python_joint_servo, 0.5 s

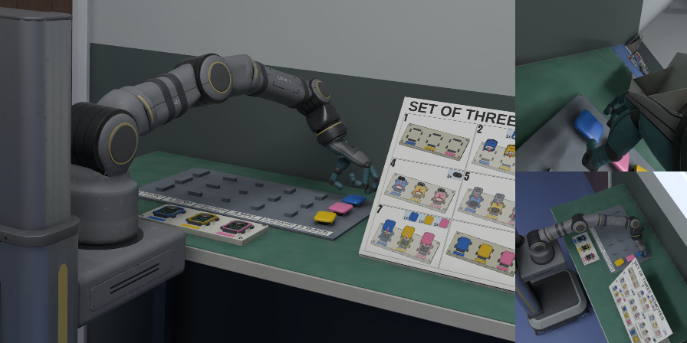R joints 5 68 -18 40 -21 67 86, 620 -223 27, -1 0 -100, 0 -100 0, 31, tips 13 9 91, 13 69 91, 5 37 62. Torso joints 485. Base. Camera -993 -824 503, 86 44 -25, 47 -88 6
arm.servo_j([0.093, 1.183, -0.319, 0.700, -0.368, 1.168, 1.496])
arm.gripper.move(0.031)
arm.move_thumb(0.013, 0.009, 0.091)
arm.move_index(0.013, 0.069, 0.091)
arm.move_middle(0.005, 0.037, 0.062)
torso.move(0.485)
base.move(0.000, 0.000, 0.000)

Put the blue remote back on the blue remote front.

arm.servo_j([0.101, 1.211, -0.318, 0.669, -0.366, 1.162, 1.499])
arm.move_index(0.012, 0.069, 0.091)
arm.move_middle(0.005, 0.037, 0.061)
